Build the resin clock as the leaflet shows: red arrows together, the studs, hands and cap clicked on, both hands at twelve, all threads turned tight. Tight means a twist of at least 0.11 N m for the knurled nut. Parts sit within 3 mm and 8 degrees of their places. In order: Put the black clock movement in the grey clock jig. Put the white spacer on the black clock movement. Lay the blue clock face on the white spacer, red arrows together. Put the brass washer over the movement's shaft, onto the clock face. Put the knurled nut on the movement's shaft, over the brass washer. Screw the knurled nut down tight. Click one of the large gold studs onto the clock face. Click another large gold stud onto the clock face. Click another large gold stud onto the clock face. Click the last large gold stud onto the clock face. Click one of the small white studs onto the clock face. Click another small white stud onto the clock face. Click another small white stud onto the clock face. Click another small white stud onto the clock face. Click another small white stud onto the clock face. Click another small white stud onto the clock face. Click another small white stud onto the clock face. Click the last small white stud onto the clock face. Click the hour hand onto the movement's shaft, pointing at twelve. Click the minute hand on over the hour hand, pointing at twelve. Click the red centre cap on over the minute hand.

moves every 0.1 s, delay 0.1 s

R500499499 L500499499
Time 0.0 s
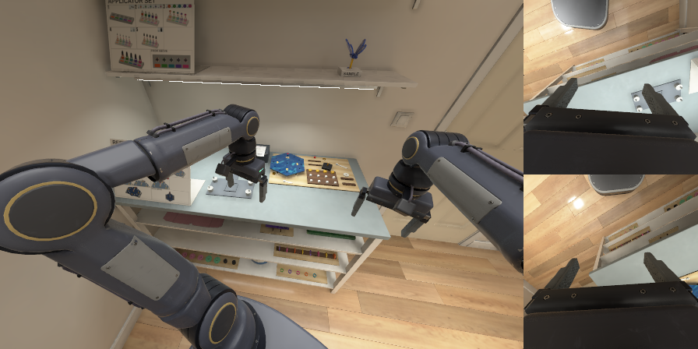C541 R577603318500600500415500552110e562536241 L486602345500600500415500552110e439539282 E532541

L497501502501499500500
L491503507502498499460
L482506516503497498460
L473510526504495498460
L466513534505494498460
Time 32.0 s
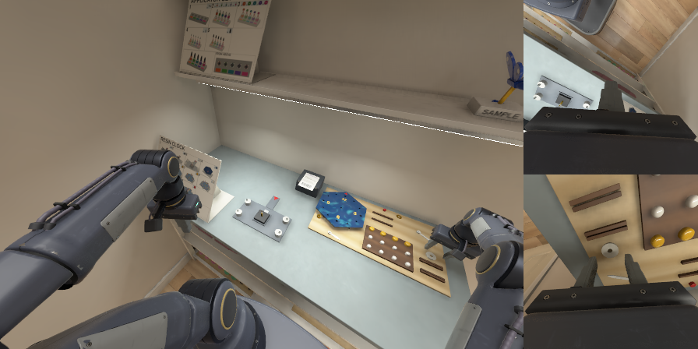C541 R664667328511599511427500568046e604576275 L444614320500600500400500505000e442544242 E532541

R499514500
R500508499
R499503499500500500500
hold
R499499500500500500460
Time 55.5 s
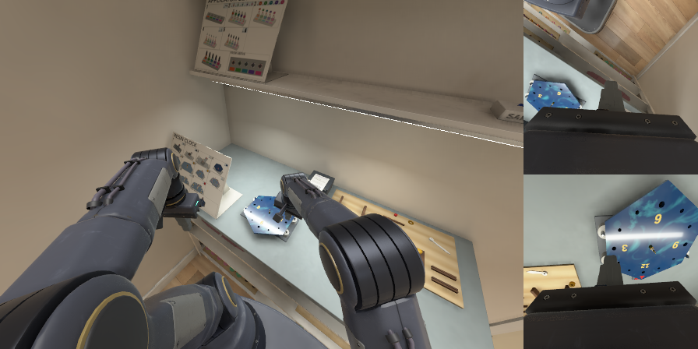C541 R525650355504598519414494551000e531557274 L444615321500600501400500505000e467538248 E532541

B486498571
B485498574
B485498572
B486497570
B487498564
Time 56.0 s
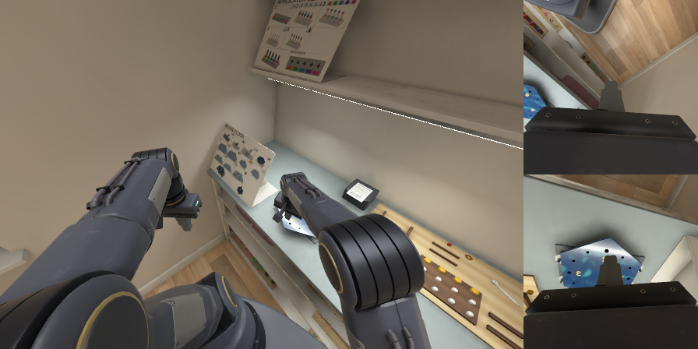C541 R525649355504598519414494551000e530557275 L444615321501600501400501505000e467538247 E532541

B489498555
B491499543
L501499499 B494499530
B497500515
B499499509
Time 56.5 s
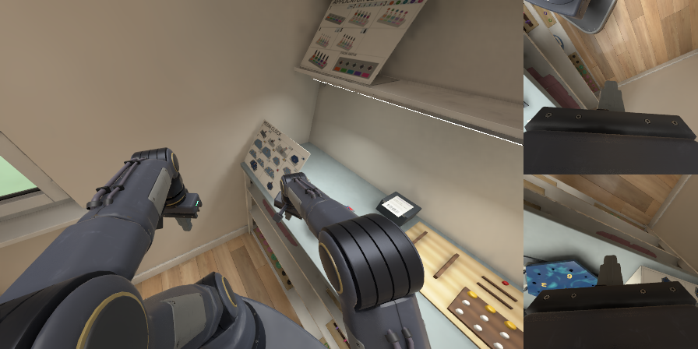C541 R525649356504598519414494551000e532557275 L444615321501600501400501505000e468538248 E532541

B500498516
B500497530
B501496544
B501494555
B501493565
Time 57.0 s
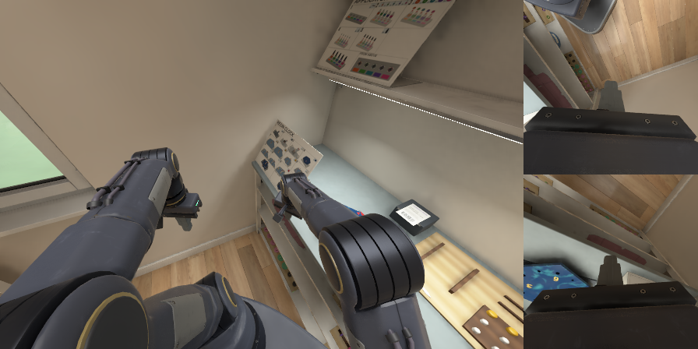C541 R525649356504598519414494551000e531557275 L444615321500600501400500505000e467538248 E532541

B500493570
B501492575
B501492572
B501493570
B500494563
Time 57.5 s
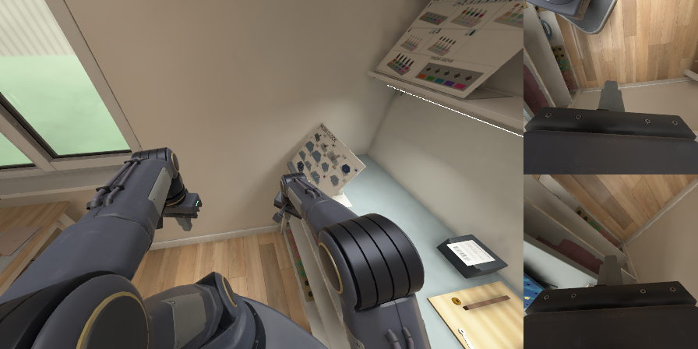C541 R525649355504598519414494551000e531557275 L444615321501600501400501505000e468538248 E532541

B500495553
B500496540
B500497528
B500498513
hold
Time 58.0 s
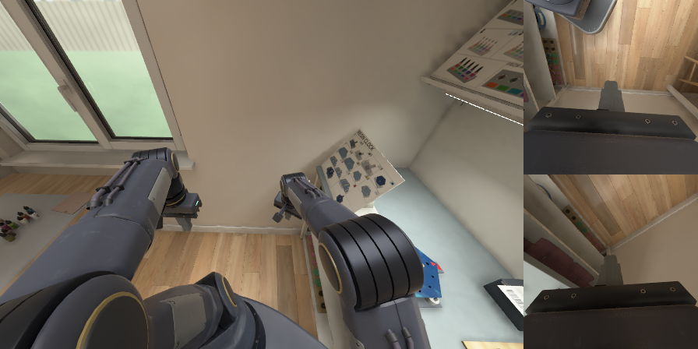C541 R525649356504598519414494551000e531557275 L444615321501600501400501505000e467538248 E532541

hold
hold
hold
E495500
E478502
E451505
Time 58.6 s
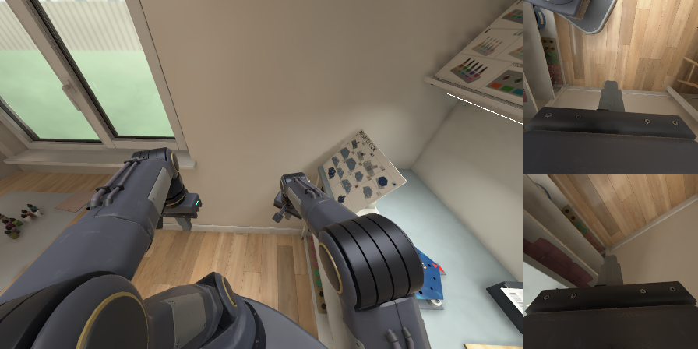C541 R525649356504598519414494551000e531557275 L444615321501600501400500505000e467538248 E532541

E419508
E388510
E364512
E348513
E341514
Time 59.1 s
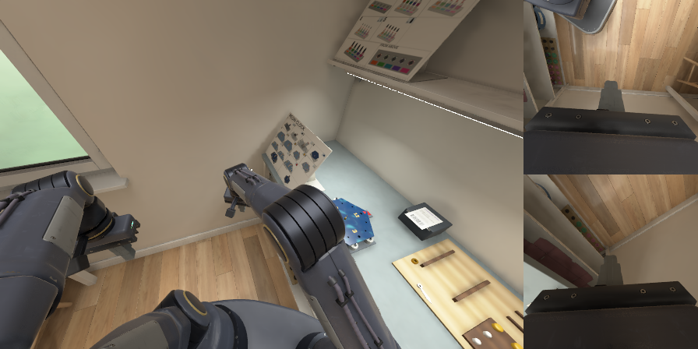C543 R469649355496598519401494510000e509556285 L410614290500600501407500462000e462537233 E507543

E343514
E353514
E372512
E398510
E431506
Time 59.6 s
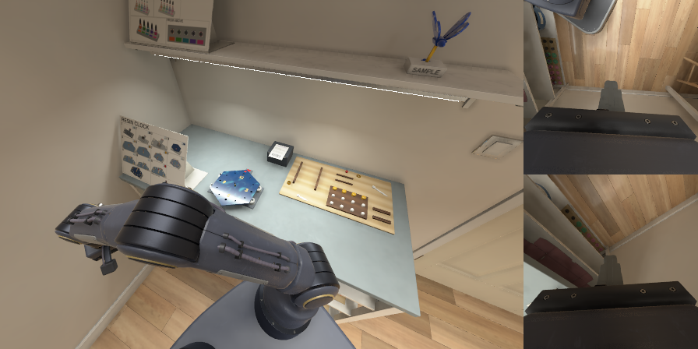C547 R387647295483598510425494434000e465554275 L394612207500600501464500407000e471535206 E460547

hold
hold
hold
hold
hold
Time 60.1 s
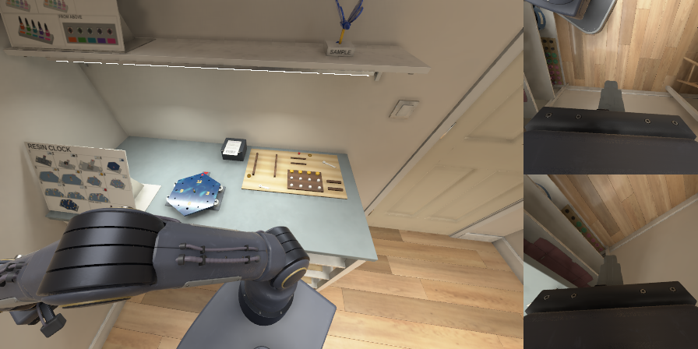C548 R375647266481598506443494418000e456554266 L403612183499600501487500401000e477535200 E446549

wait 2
R507500505500501500500
R515500512500502500534
R526500522500504500500
R536501530500506500500
R542501535500506500500
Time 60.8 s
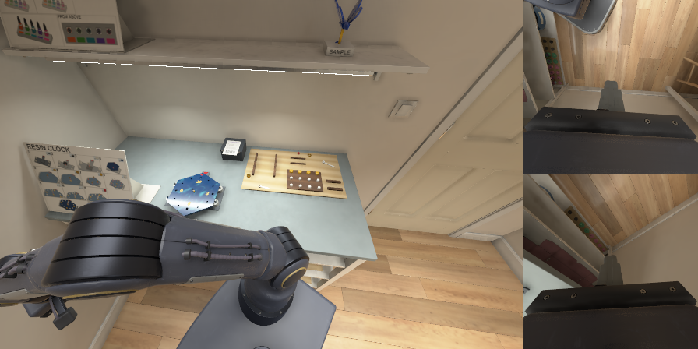C548 R383647273482598506439494421003e462548270 L403612183499600501487500401000e477535201 E446549

R543501536500506499500
R544502537500507499500
R544502537501507499500
R544502537501507500500
R543502536500507500500
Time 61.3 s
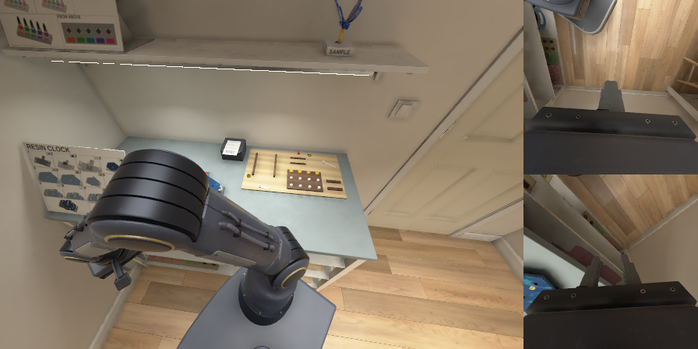C549 R405648292483598509430494429034e475539279 L403612183500600501487501401000e477535200 E446549

R543502536500507499500
R544502537501507499500
R545502538501507499500
R544502537500507499500
R542502536500507499500
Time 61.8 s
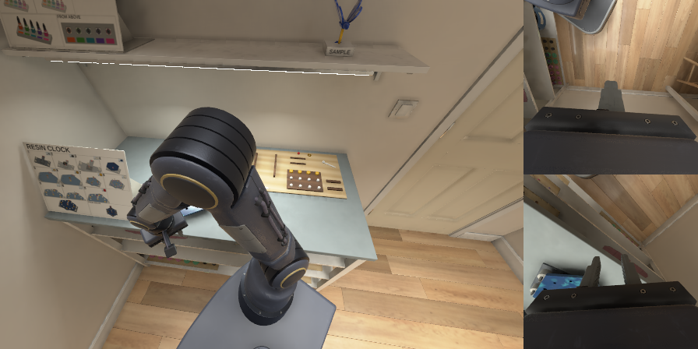C549 R426650310485598511422495438034e485535287 L403612183499600501487501401000e477535200 E446549

R544502537501507499500
R543502536501507499500e522497514
R543502536501507499500e522498514
R542502536501507500500e523499515
R543502536500507500500e523500516
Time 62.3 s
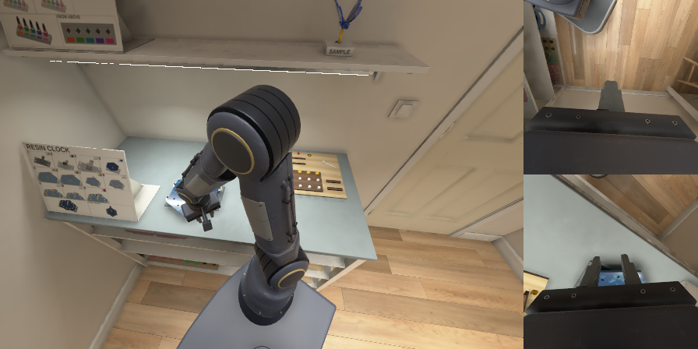C549 R448651330487598513415496448034e498533297 L403612183499600501487500401000e477535200 E446549

R544502537500507499500e522501515
R543502537501506499500
R543502537501507499500
R543502537501507499500
R543502537501507499500
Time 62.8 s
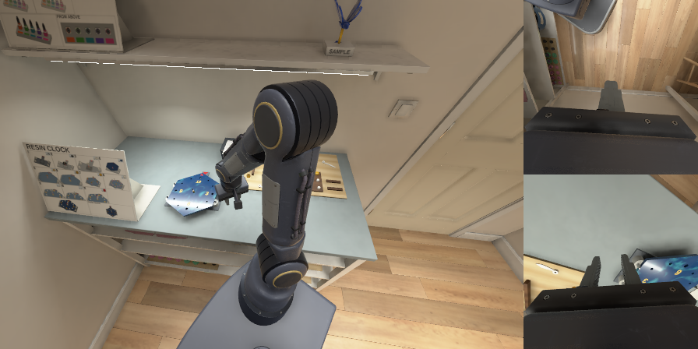C549 R473653351490598515408496460034e512534307 L403612183499600501487500401000e477535200 E446549

R542502537500507499500
R542502536500507499500
R542502536501507499500
R543502537501507499500
R543502536500507499500
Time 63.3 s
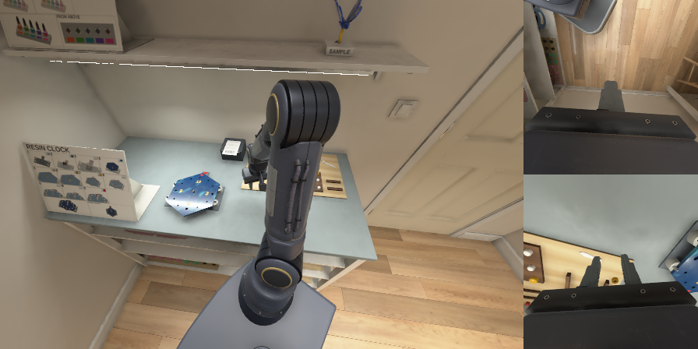C549 R494654369492598516404497471034e513536312 L403612183499600501487500401000e477535200 E446549

R543502536500507499500
R543502536500507499500
R543502536501507499500
R543502536501507500500
R543502535500506500500
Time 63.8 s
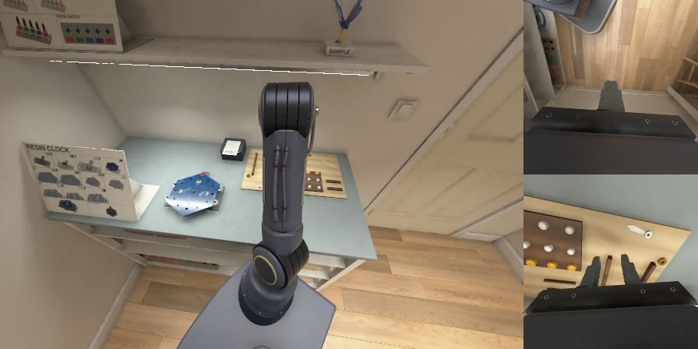C549 R517655389496599516401498484034e510542325 L403612183499600501487500401000e477535200 E446549

R544502536500507499500
R542502535501507499500
R543502536501507499500e504527531
R543501535500507500500e507530531
R543501535500507500500
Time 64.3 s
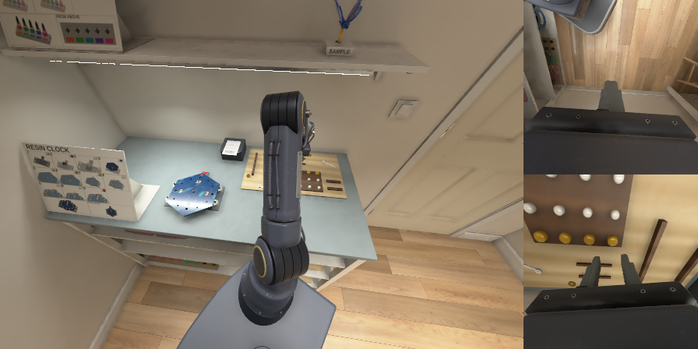C549 R539657409499599517400499496034e511554342 L403612183499600501487500401000e477535200 E446549

R543502535501507499500
R542502535501506499500
R537501531501506499500
R531500526501505499500
R520499516501503500500
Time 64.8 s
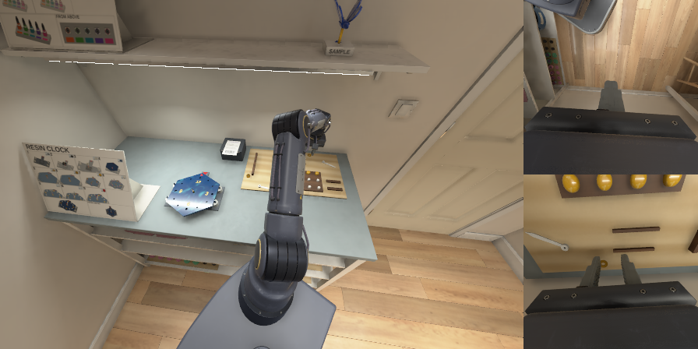C549 R562658427501599516400500508034e520573357 L403612183499600501487500401000e477535200 E446549

R510499507501502500500
hold
R500499500
hold
hold
hold
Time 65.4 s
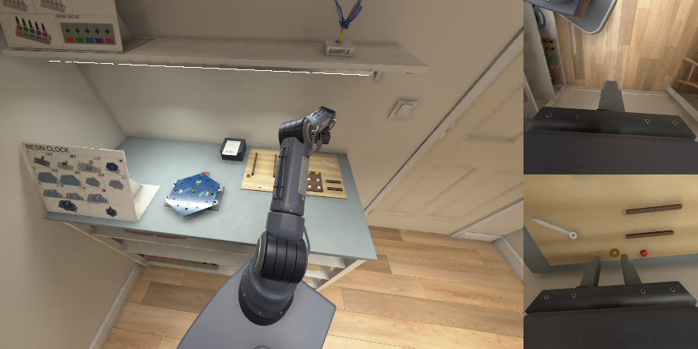C549 R567658432502599517401500512034e525580359 L402612183499600500487500401000e476535200 E446549

hold
R499498498
R498498498
hold
R499499499
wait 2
R498501507
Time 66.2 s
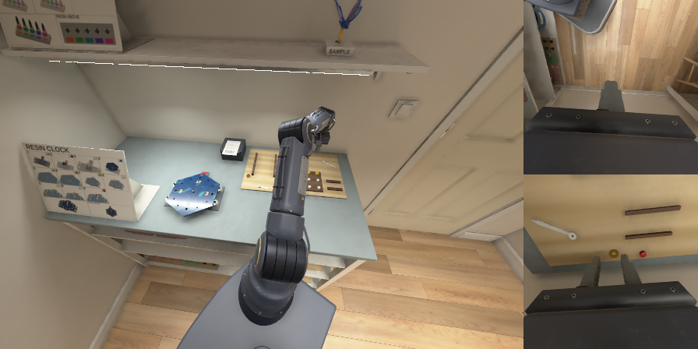C549 R567658432502599517401500512034e524579359 L402612183499600500487500401000e476535200 E446549

R497504514500499500500
R497513514
R498518511
R499519505
R500516501
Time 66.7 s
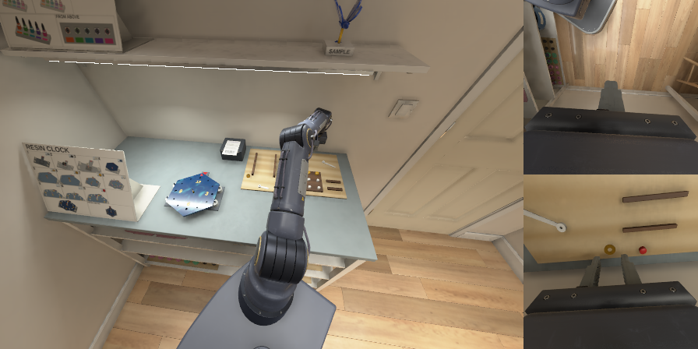C549 R565663438502599516401500511034e526588362 L402612183499600500487500401000e476535200 E446549

R500512499
R500508499
R500504499
hold
R499501499500500500466
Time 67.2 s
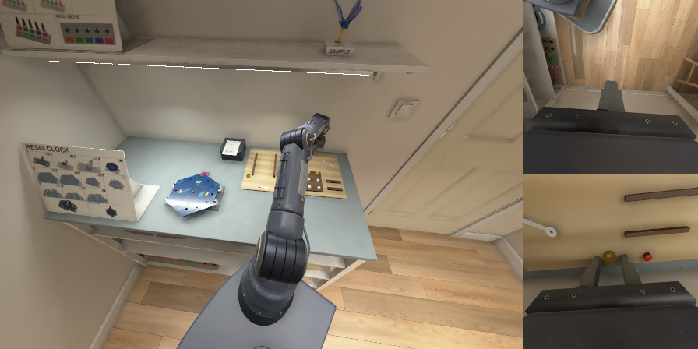C549 R566669439502599517401500511034e527591363 L402612183499600500487500401000e476535200 E446549

hold
hold
hold
hold
hold
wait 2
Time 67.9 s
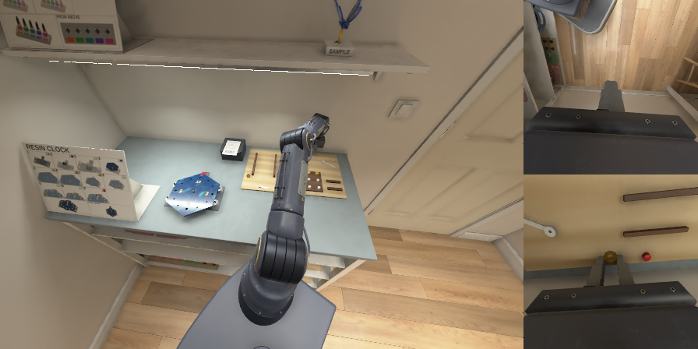C549 R565669439502599517401500511020e527591363 L403612183499600500487500401000e477535200 E446549

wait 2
R500495498
R499488497
R491479495500498500500
R480476490500496500500
R467482484500494500500e474466490
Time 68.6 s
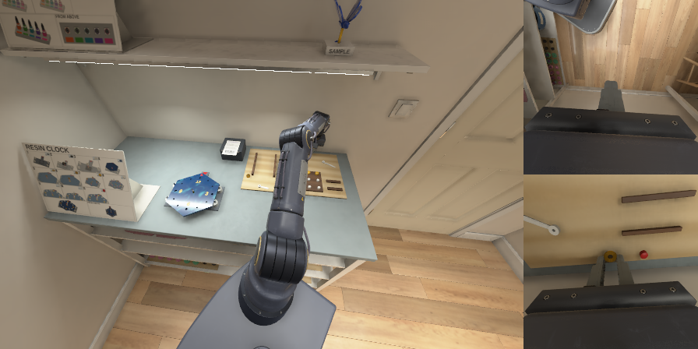C549 R564665438502599517400500510020e525587362 L402612183499600500487500401000e476535200 E446549

R456489479500492500500e467463486
R450493476500490500500
R450494475500490500500
R449495475499490500500
R449495475499490500500
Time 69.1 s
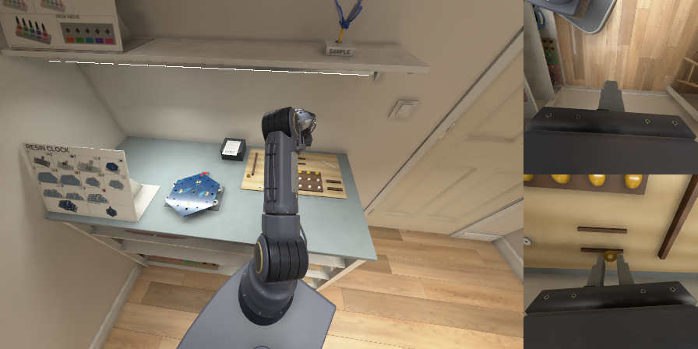C549 R541659427499598517400500494020e510568354 L403612183499600500487500401000e477535200 E446549

R450495476500491500500
R450495476500491500500
R448495475499490500500
R450495475499490500500
R450495475500490500500
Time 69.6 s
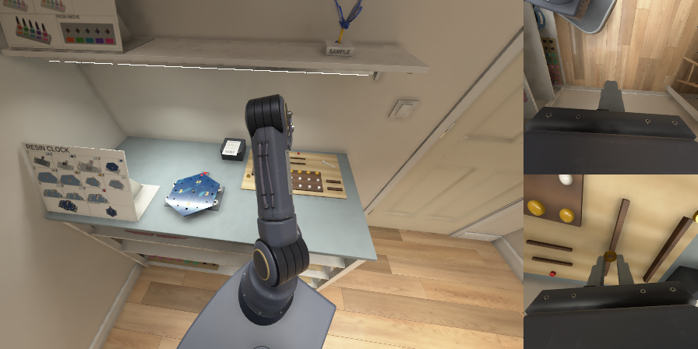C549 R511657413496599516403500475020e500553340 L403612183499600500487500401000e477535200 E446549

R449495475500490501500e484487480
R449495476500490501500e484489482
R451495476500491500500
R450495476500491500500
R450495476500490500500
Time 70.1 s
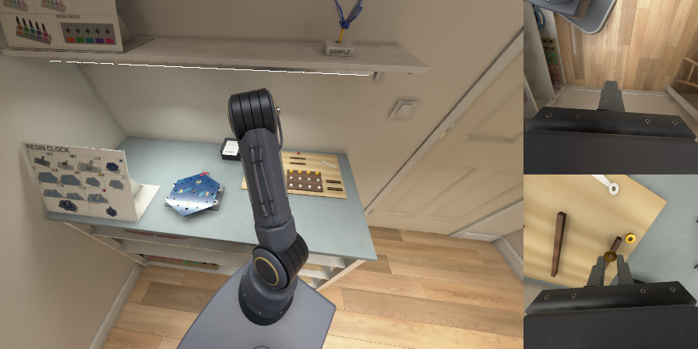C549 R487655401493599516409500459020e493548332 L403612183499600500487500401000e477535200 E446549

R450495475499490500500
R450496475499490500500
R450496476500491500500
R449495475500490501500
R450495476500490501500
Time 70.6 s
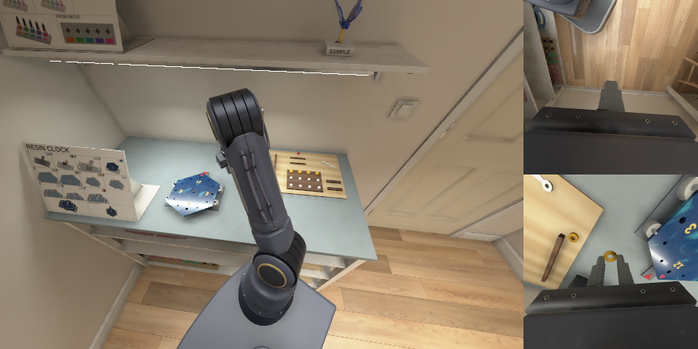C549 R457653387491599514418501442020e484545322 L403612183499600500487500401000e477535200 E446549

R450495476500490500500
R450495475500490500500e477503486
R451495476500491501500
R453497477500491501500
R458500480500492500500
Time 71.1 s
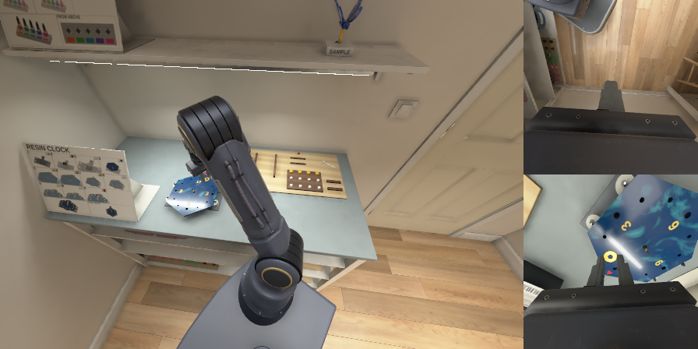C549 R433651376488599512429500429020e475546317 L403612183499600500487500401000e477535200 E446549

R469503485500494500500
R482504490500496500500
R494503496500498501500
hold
hold
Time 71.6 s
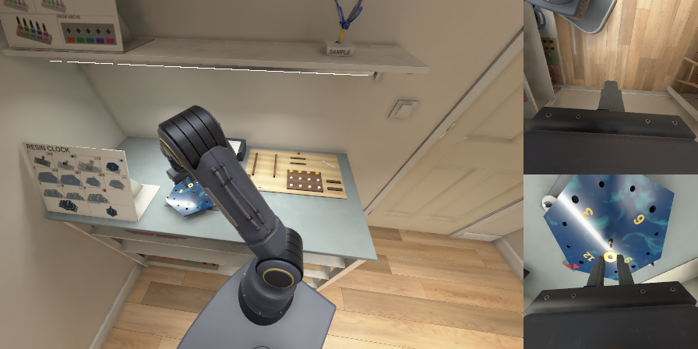C549 R418652369487599511436500423020e468549315 L403612183499600500487500401000e477535200 E446549

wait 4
R502499499
hold
hold
R501500500
hold
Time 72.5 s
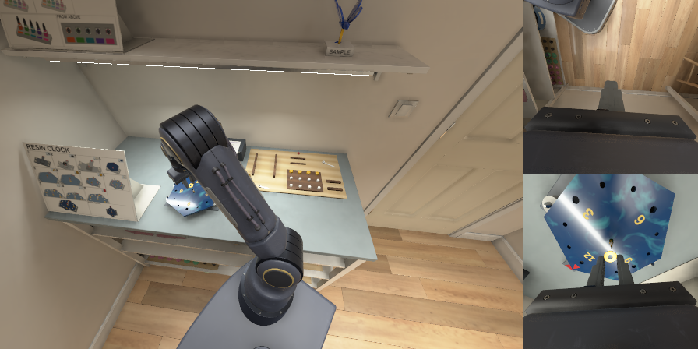C549 R419652369487599511436500423020e468549315 L403612183499600500487500401000e477535200 E446549

R502500498
R503502496
R503505495
R503509496
R502512497
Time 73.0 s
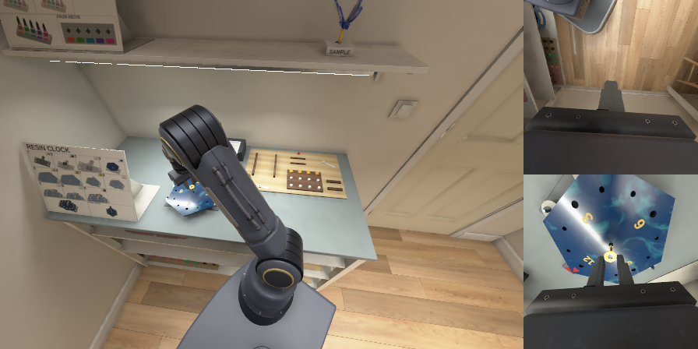C549 R420655367487599511436500423020e468549315 L403612183499600500487500401000e477535200 E446549

R501513498
R501512499
R501511499
R501509500
R501507500
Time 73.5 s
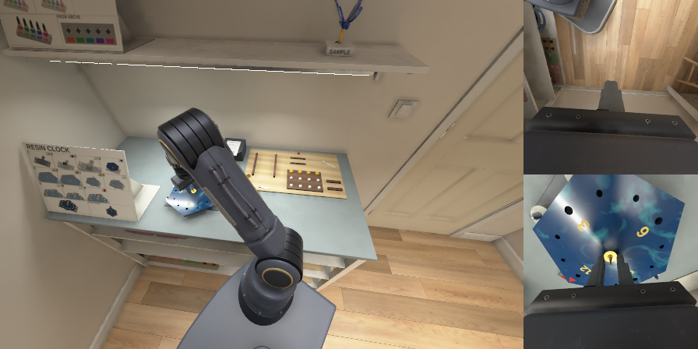C549 R420661367487599511436500423020e466551316 L403612183499600500487500401000e477535200 E446549

R501504500
hold
hold
R501501499500500500513
hold
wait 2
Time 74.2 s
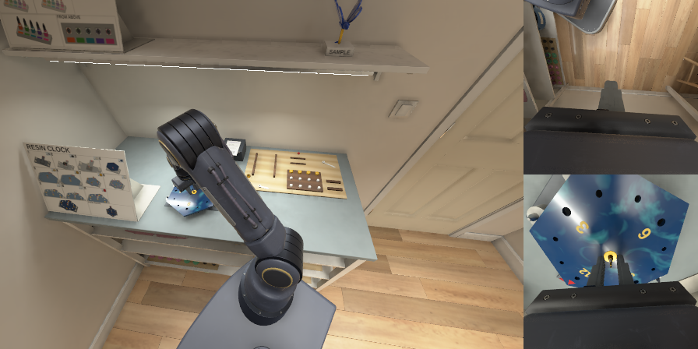C549 R420662367487599511436500423020e465552317 L403612183499600500487500401000e477535200 E446549

hold
hold
R501497500
R501491500
R504482501500499500500
R509474503500498499500
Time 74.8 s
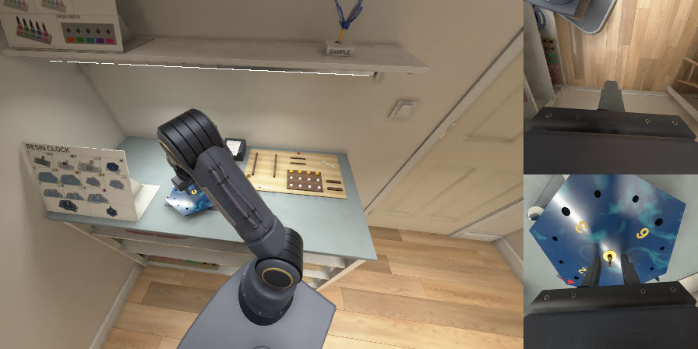C549 R420661367487599511436500423033e466551316 L403612183499600500487500401000e477535200 E446549

R519478509499495499500
R532487516499491498500
R544497521498488497500
R549502523498487496500e522499518
R551505522498487496500e520501518
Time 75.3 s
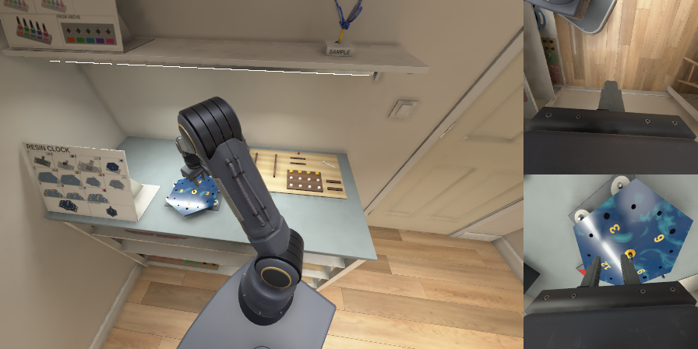C549 R435653375489599507449500414033e479547322 L403612183499600500487500401000e477535200 E446549

R551505523498486497500e521502518
R551505524498486497500
R551504524499486496500
R551504524499486495500
R550504523499487496500
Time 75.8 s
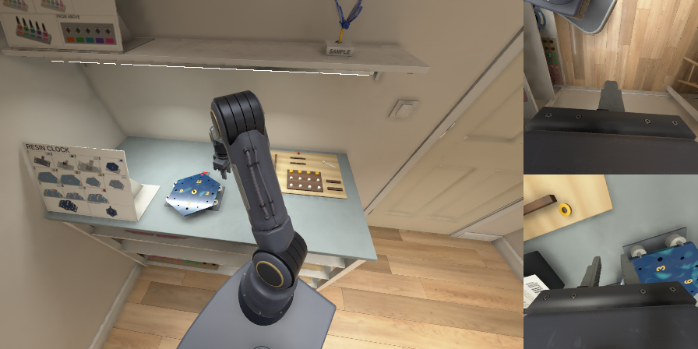C549 R460656387494600502470500405033e488548330 L403612183499600500487500401000e477535200 E446549

R546504521499488496500
R534503515500491497500
R522501510500494498500
R510500504
hold
